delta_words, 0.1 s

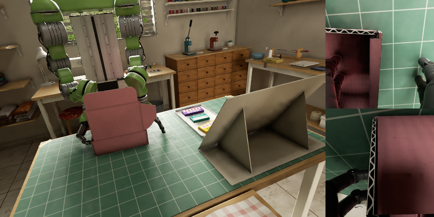R -320 426 634, 16 77 -62, 97 0 25, 17, tips 19 -15 129, 18 18 129, -18 17 131, -18 -16 129. L -114 437 711, 2 100 0, 96 -2 27, 126, tips 18 74 147, 18 -74 146, -18 -74 147, -18 74 146. Base. Camera 453, -4 41 91, 100 9 0

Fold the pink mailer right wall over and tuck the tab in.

R left 1 up 2 tipnear 2 close 2t500500500i500499500m500500500r500500500 L right 1 down 16 away 4 tipaway 2 tipright 4 close 9t500500500i500514505m500509503r500500500 B500500500
